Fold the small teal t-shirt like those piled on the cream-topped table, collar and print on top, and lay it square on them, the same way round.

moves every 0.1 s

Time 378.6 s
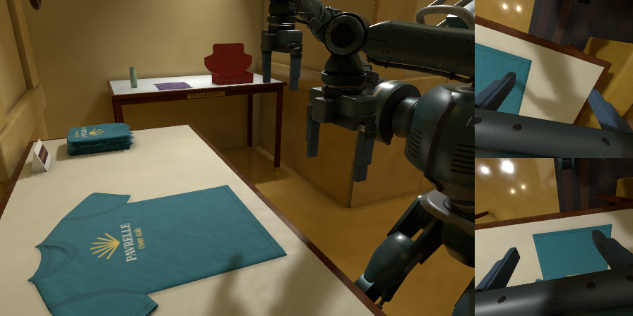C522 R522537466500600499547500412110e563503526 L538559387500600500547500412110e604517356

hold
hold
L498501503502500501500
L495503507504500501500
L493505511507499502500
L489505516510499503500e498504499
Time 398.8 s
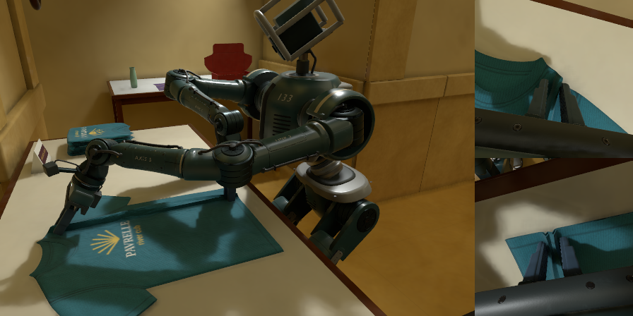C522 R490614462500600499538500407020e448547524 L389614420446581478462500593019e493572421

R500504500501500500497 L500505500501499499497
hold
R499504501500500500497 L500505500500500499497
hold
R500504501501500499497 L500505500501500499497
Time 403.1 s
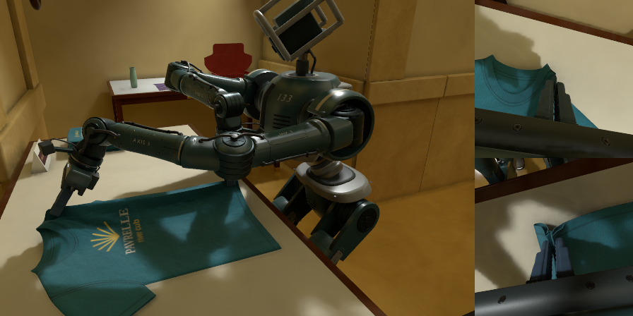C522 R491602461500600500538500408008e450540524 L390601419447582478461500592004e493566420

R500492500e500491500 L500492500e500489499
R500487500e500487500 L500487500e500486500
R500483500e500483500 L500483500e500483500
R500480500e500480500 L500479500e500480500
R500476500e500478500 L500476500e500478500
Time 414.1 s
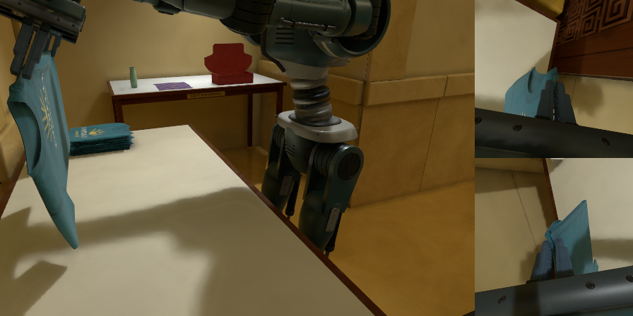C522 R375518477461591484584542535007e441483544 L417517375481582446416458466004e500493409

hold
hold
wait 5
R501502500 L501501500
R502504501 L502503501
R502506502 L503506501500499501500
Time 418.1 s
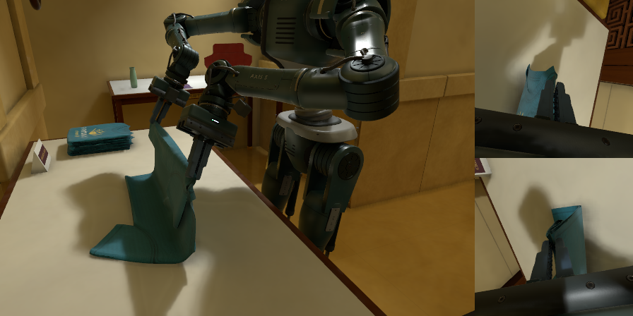C522 R433572501453586481579551533007e441506582 L475571399473578443421448467004e548524384

R519520508 L519520508500500501500
R519520508 L519520508
R519520508500500501500 L519520507
R520519508 L519519507500500501500
R520519508500500501500e502513499 L520520508
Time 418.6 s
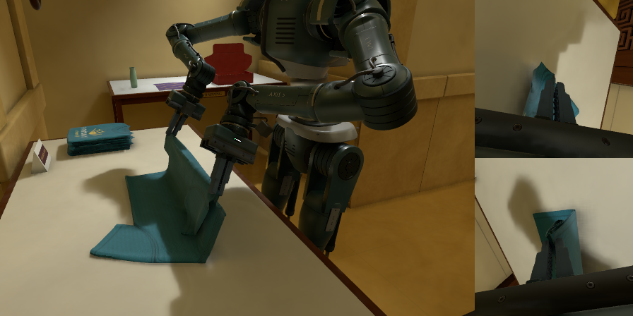C522 R443583505451585480579553532007e443514583 L485582404472577443422447467004e554528384

R520519508e502513497 L520519508499500501500
R520519508500499501500e503514498 L520519508
R520519508 L520519508500499501500
R520518508499500501500 L520518508
R521519509 L520519508500500501500
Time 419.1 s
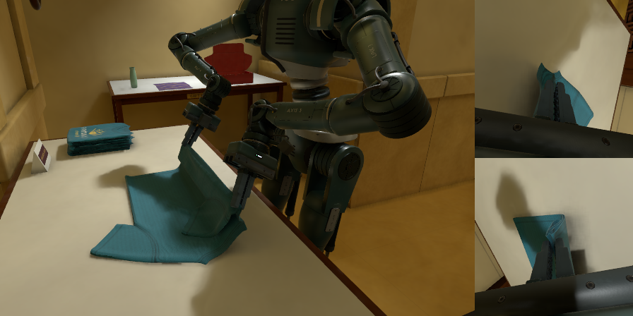C522 R454593509450584479577555532007e445523582 L496593408471576442423446467004e560532386

R520518509500500501500 L520518508
R520517508500500501500 L520518508499500501500
R520517508500500501500 L519517508
R518516507e506514496 L518516508500500501500
R516515507500500501500e505512496 L517514507
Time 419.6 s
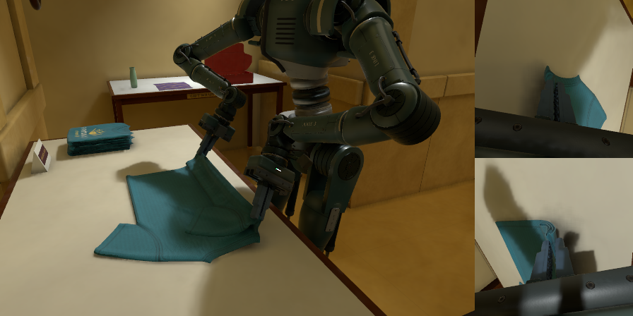C522 R465603514448583479576556532007e449532580 L507602413469575442424444468004e565536388

R515513506e505512497 L515513506
R514511505 L513512505500499501500
R512509505 L511510504
R510508505 L510508504
R507507503499500501500 L508506504e500502501
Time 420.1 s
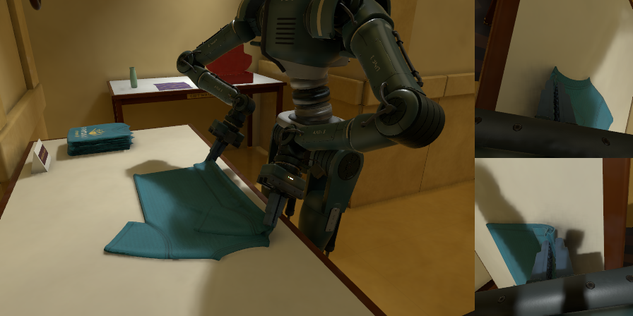C522 R472609517448582479576557532007e452538579 L514609416469575442424443468004e568538390

R506506503 L506505503e499501501
R505504502 L505504501499500500500e500501501
R503502501 L504503501
R502501501
hold
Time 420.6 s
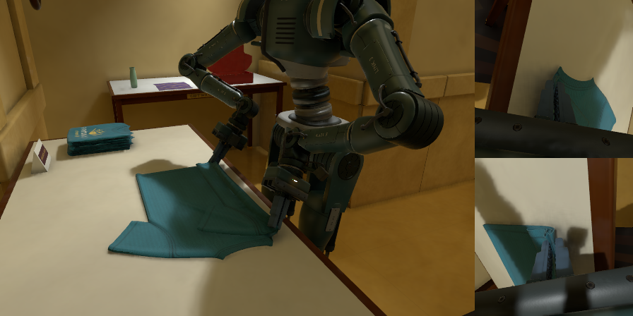C522 R474611518447582478576558531007e453540579 L516610417468574441424443468004e567539390

hold
hold
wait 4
R500500500500500500519 L500500499500500500522
hold
hold
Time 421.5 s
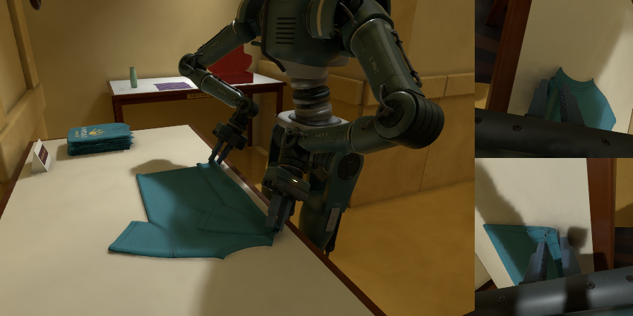C522 R474611518447582478576557531024e453540579 L516610417469574441424443468023e568539390

hold
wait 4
R501500500 L501500501
R503500501501500498500 L503499502501500499500
R506499503502500495500 L507498503502500497500
R509498504503500493500 L510498503502500495500
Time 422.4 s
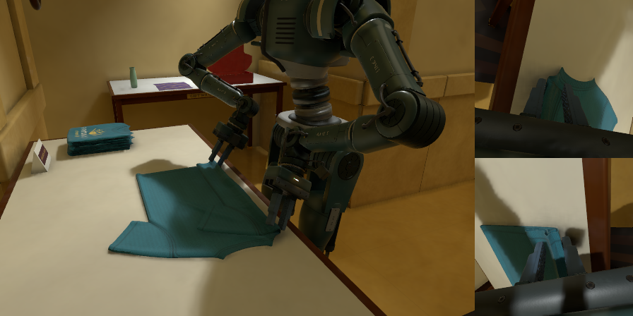C522 R475611518450584479578554532026e453539580 L518610417470576442423445467026e568538390

R511496504504500492500 L511497504503500493500
R510495504504500491500 L510495504503500492500
R508493503504500490500 L508493503503500491500
R505491503503500492500 L505491502503500491500
R504489502502500493500e494489501 L504488501503500492500
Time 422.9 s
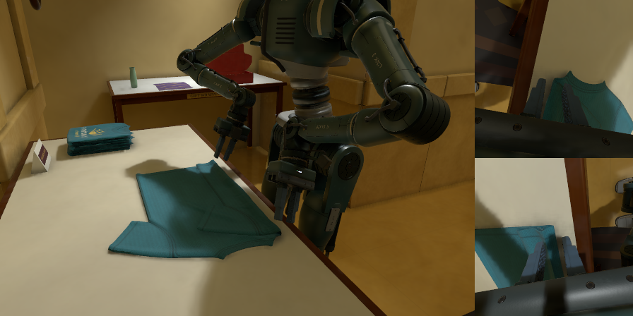C522 R480607520464592485585539535026e451536582 L522607419482583447416459465026e568536388

R503487501503500493500 L503486501503501493500
R502485501503500494500 L502485501503501493500
R502485500502501495500 L501485500503500493500
R501487500502501495500 L501488500502500494500
R500491500 L501492500501500496500
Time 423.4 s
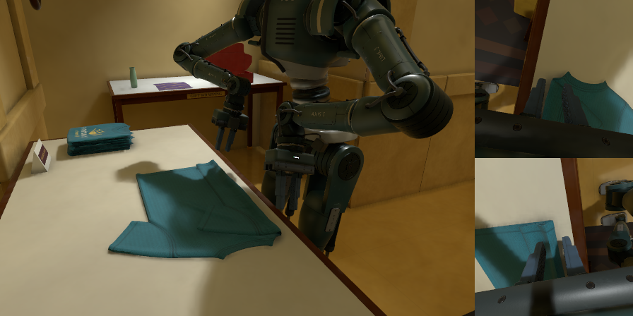C522 R482600521475596490589527536026e448530582 L524599420493587452411472463026e568532386

R500495500501500499500 L500495500
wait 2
L500500500
hold
R499500500500500499510 L499500500501500500510
R497499499 L496499500
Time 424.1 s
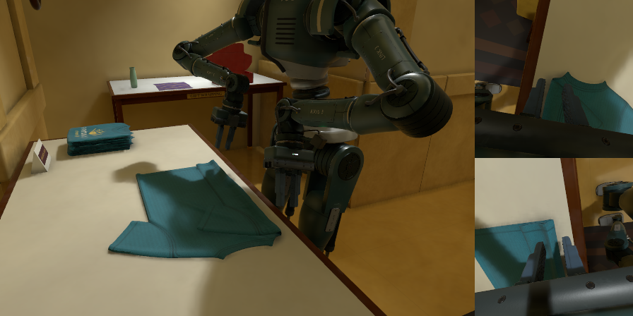C522 R481599521476597490589526537026e448529583 L523598420494588452411474463031e567531386

R494498498 L491497499501500500500
R491496497500500499500 L486496499502500499500
R488495495 L482495498503501499500
R485494494501500499500 L477494498503501500500
R482493493501500498500 L473494497504501500500
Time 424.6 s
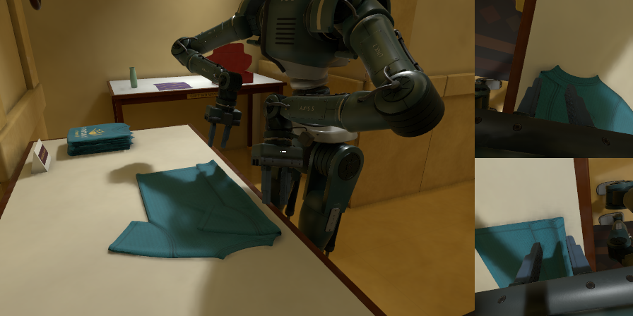C522 R476596519478597491590524537036e446525583 L515595419494590456410476463036e563531385

R478492492501500497500 L467492496505501500500
R476492491501500498500 L464492496506501499500e480495499
R474492490501500498500 L461492496506501499500
R473493490501500497500 L460492496506501500500
R472493490501500497500e496487497 L459493496506501500500
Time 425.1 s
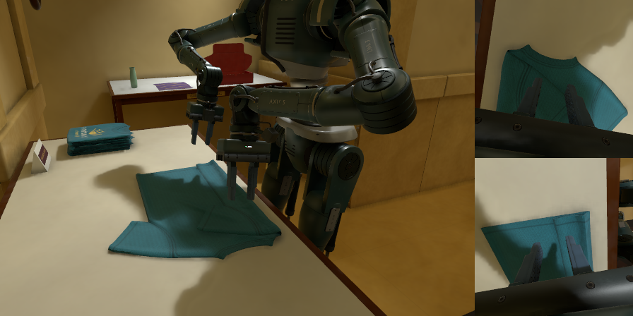C522 R463592514483598493591519538036e444518584 L495591416495594466410481462036e553530385

R473495489501500497500e495487495 L459495495506501499500
R473497489501500497500 L459497495506501499500
R473498490501500498500 L459498495506501500500
R473499490501500498500 L460499495506501500500
R473499490501500497500 L459499494506501499500
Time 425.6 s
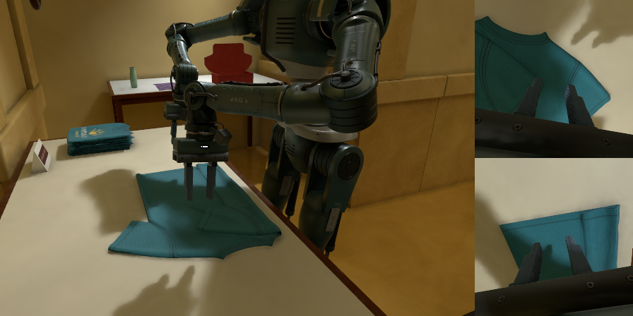C522 R448590508488599495592513538036e442513581 L473590413496597478409487461036e540530389

R472500490501500496500 L459500494506501499500
R472500490501500497500 L459500495507501499500
R473500490502500497500 L460500495507500499500
R473500490502500497500 L460500494506500500500
R474500490501500497500 L462502494505501499500
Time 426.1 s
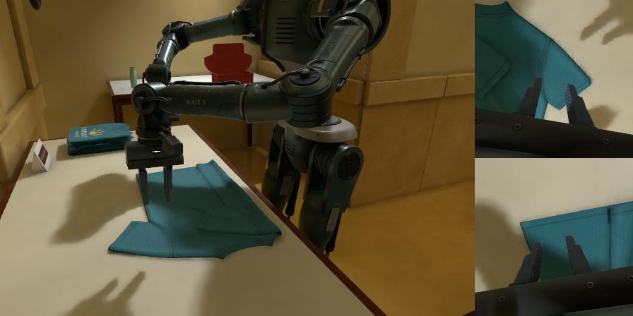C522 R433590502495600498592506538036e440512574 L450590410498600490408494461036e523530396

R477500491501500497500 L466501495505501499500
R480501493 L470501495504500500500
R483501494501500499500e498498489 L476502495504500500500
R487500495501500498500 L481501497503500500500
R490499496 L485501498502500500500
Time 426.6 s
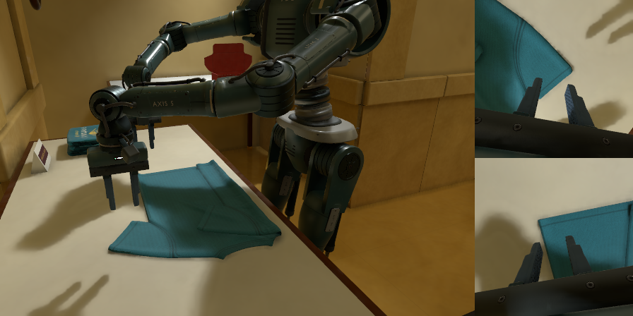C522 R422590498499600500592501538036e439512567 L435590407500600499408499462036e510528406

R493500498 L489500498501500500500
R496501499 L494501499
R498500499
L500500499500500500500
hold
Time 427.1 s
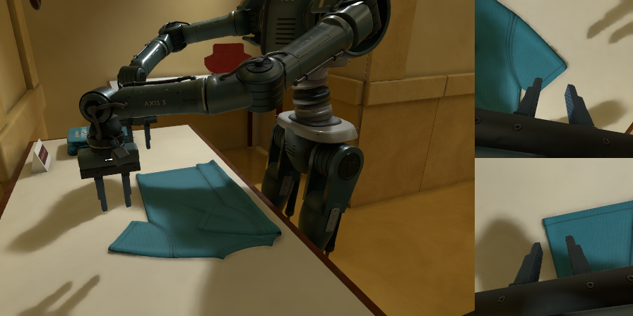C522 R420590497500600500592500539036e439513566 L432591407500600500408500462036e506527409

hold
R500502501 L500502500
R500508501e500507500 L500508500e500506499
R500517500e500516500 L500517501e500515499
R500523499e500522499 L500523500e500521500
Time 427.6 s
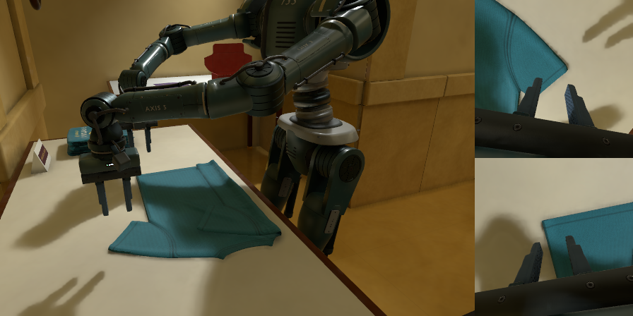C522 R420594497499600500592500539036e439516566 L432595407500600500408500462036e506530409

R500526500e501524499 L500526500e499523502
R500524500e500522499 L500524500e499521502
R500520500e500520499 L500520500e500520500
R500519500e500520500 L500519500e500520500
R500518500e500519500 L500519500e500519499
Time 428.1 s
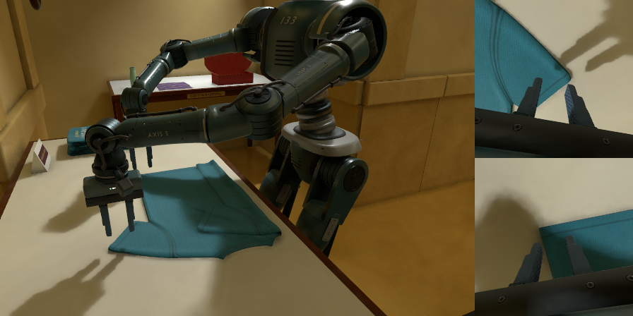C522 R420607497499600500592500538036e439528566 L432607407500600500408500462036e506542410

R500513500e499516501 L500513500e501517497
R500506500
hold
R500499500
L500502500
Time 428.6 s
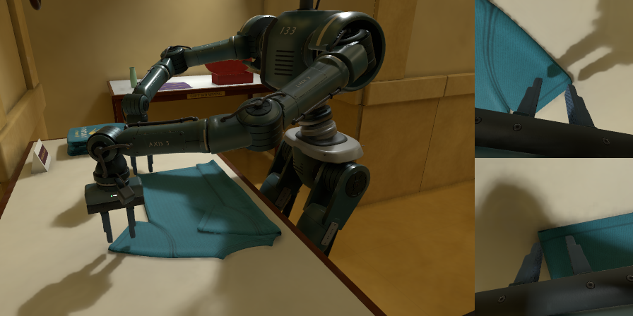C522 R420610497499600500592501539036e439532566 L432610407500600500408500462036e506546409

hold
hold
R500501500 L500501501
R501503500 L500503500
R501505501 L501505500
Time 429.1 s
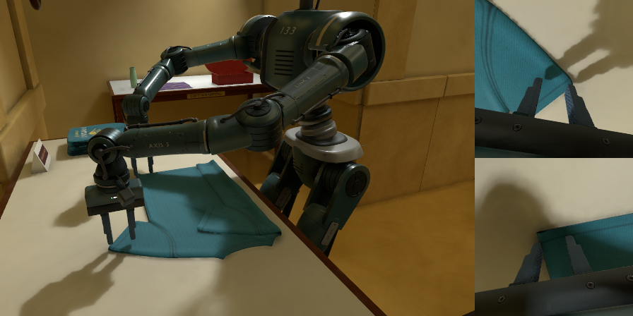C522 R420611497499600500592500538036e439532566 L432611407500600500408500462036e506546409

R501506501 L501506500
R501506501 L501506500
R501506501 L500506500
R501506501 L500507500
R501506501 L501506500
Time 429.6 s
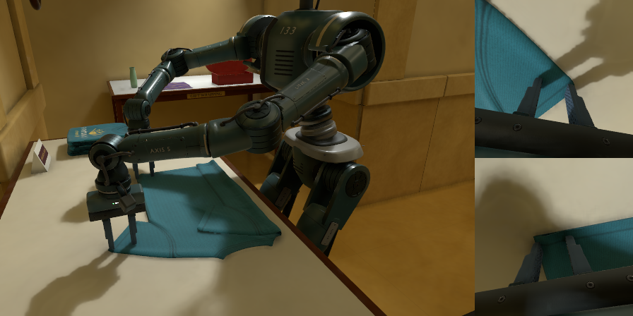C522 R421614498499600500592500538036e440534566 L432615407500600500408500462036e506547410

R501505501 L501504500
R501504501 L501503499
hold
hold
R501504501500500499497 L500503500500500500497
hold
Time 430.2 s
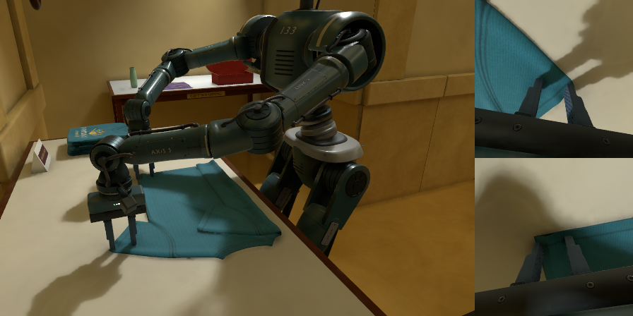C522 R421614498500600500592500538033e440534566 L432615407499600500408499462033e506548410

R501504501501500500497 L501503499500500499497
hold
R500504500500500500497 L500503499500500500497
hold
R500504501500500500497 L500503500500499500497
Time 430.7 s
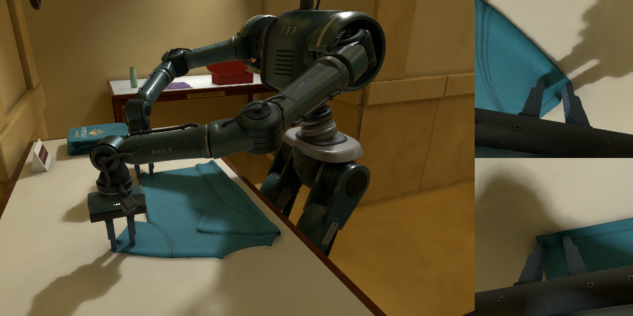C522 R421614498500600500592500538026e440534566 L432615407499600500408499462026e506548410

hold
R500504500500500500497 L500503500500500499497
hold
R500504500500500500497 L500503499500500500497
L500503499500500500500
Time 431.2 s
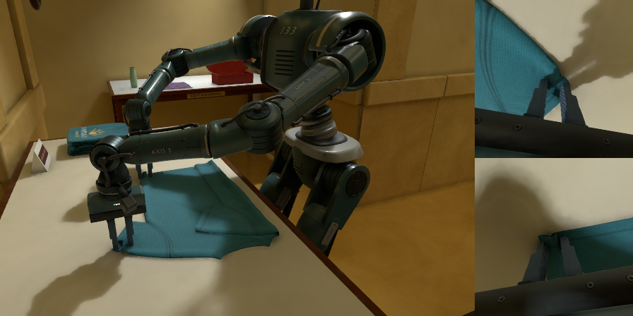C522 R421614498500600500592500538021e440534566 L432615407499600500408499461020e506548410

R500504501500500500497 L501503500500500499497
hold
R500504501501500500497 L500503499500500500497
hold
R499504500500500500497 L501503499500500500497
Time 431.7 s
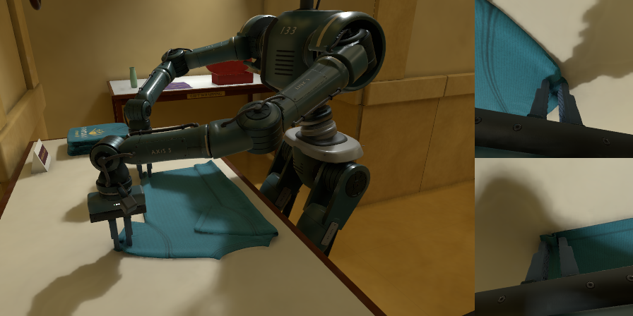C522 R421614498500600500592500538014e440534566 L432615407499600500408499462013e506548410

hold
R500504501500500500497 L500503500500500499497
hold
R500504501500500500497 L500503500500500500497
L500503500500500500500
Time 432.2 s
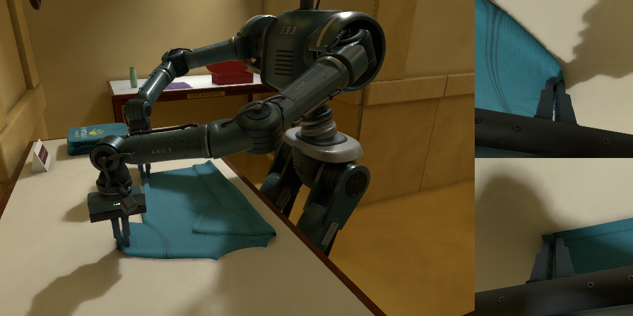C522 R421614498499600500592501538008e440534566 L432615407499600500408499462005e506548410

R500504501501500500497 L501503499500500499497
hold
hold
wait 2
R500504501500500499507 L500503499500500500507
hold
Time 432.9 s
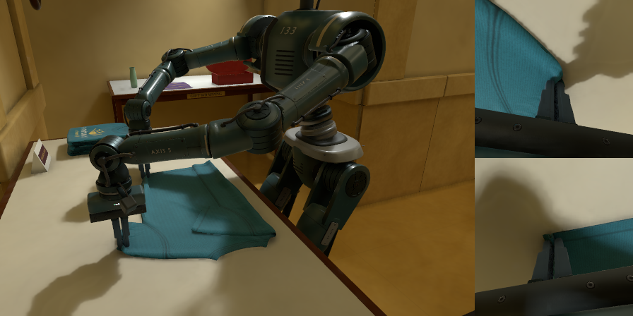C522 R421614498500600500592500539005e440534566 L432615407500600500408500462003e506548411

hold
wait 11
R500504501500500500490 L500503499500500500490
L500502499
R500502500 L501500499
R500500500 L501497499
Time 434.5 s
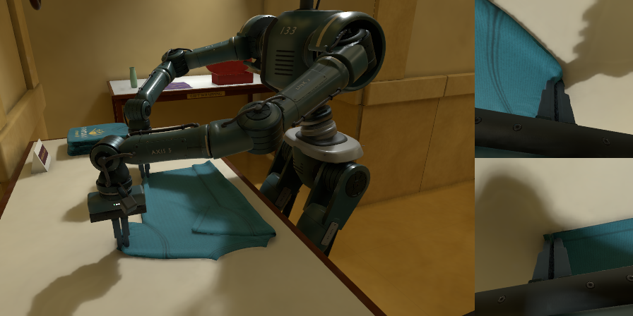C522 R421614498500600500592500539004e440534566 L432615407499600501407500462002e507548410

R500499500 L500493500
R500498500 L500490501
R500497500500500501500 L501487501
R501497500 L502486500499499501500
R501496501500501501500 L504483501
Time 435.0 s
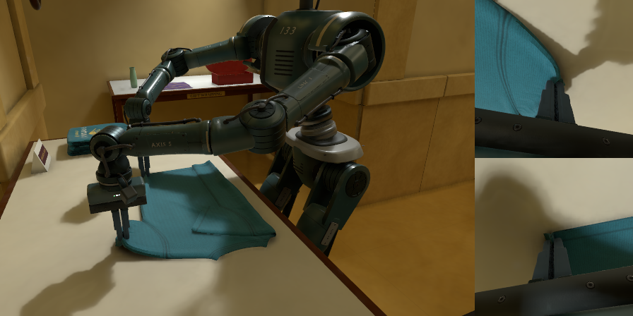C522 R422613497499600500592501539004e440534567 L433609407499600500408499461002e508546407

R501496501500501502500 L506481502500500501500
R502495500499500502500 L508479503500500501500
R503495501499499502500 L511477504499500502500
R503495501499500502500 L514477505499500502500
R504496502499500503500 L516478506499500502500
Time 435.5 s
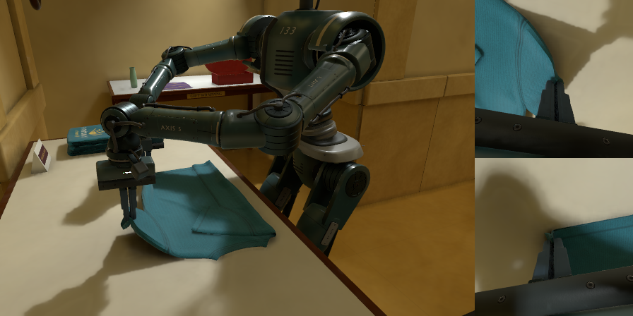C522 R423610498496600498592505538004e440532569 L438597409495600498408495461002e515544400

R504496502499500503500 L518480507499500503500
R504495502499500503500 L520482508499500503500
R505495501498500503500 L522484509499500503500
R505497502498500504500 L524486510499500503500e520496486
R506498502498500504500 L525488510499500503500
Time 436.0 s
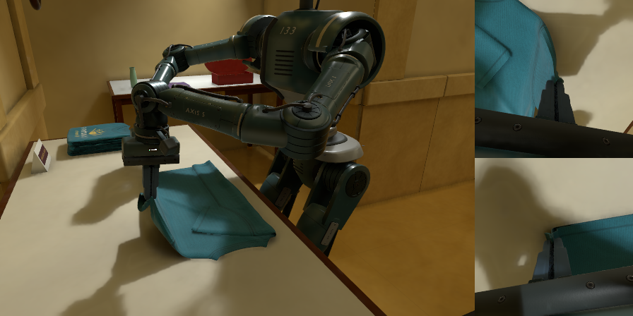C522 R425608499489599496592512538004e440531573 L449588414489599496408488462002e525543392

R506497502498500504500 L525490510499500503500
R506498502499500504500 L526493510499500504500
R506499502499500504500 L526496510499500504500
R506499502498500504500 L527498510498500504500
R506500503498500504500 L527501511498500504500
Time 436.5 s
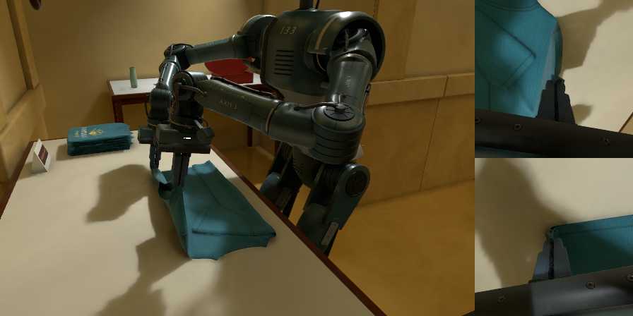C522 R428607500482598492591520537004e441531576 L464584420481598493410480462002e537543386

R506501503499500505500 L527503511498500504500
R506501503498500505500 L526506510498500504500
R506501502498500505500 L524509510499500504500
R506501502498500505500e500498502 L523511510499500505500
R505502502498500505500e501501504 L522513509498500505500
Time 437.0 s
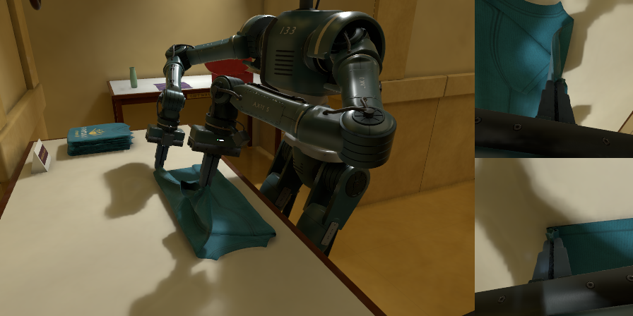C522 R431607502474596489589528536004e441531579 L476587425474596490412472463002e549544384

R504502502498500505500e502504505 L521514508498500505500
R504503502498500505500e501502503 L519517508498500505500
R504504502498500505500e501503502 L517519506498500505500
R503504501498500506500 L514519505498500505500
R503504501498499506500 L511519505498500506500
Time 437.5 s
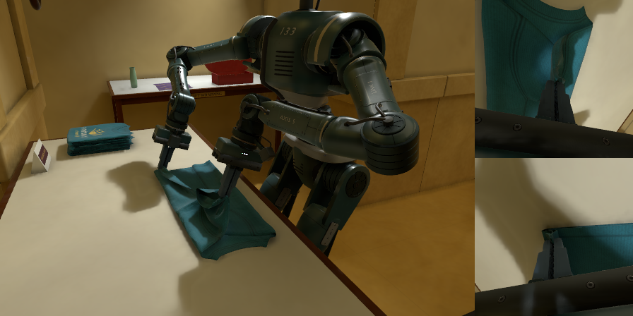C522 R434609503463592485585539535004e442533580 L487597430464592485415461464002e559547384

R503503501498499505500 L509519505498500505500
R502503500498500504500 L507517503498500504500
R501503500498500504500 L504516502498500504500
R501502500498500504500 L502514501499500504500
R500502501 L502511501499500503500
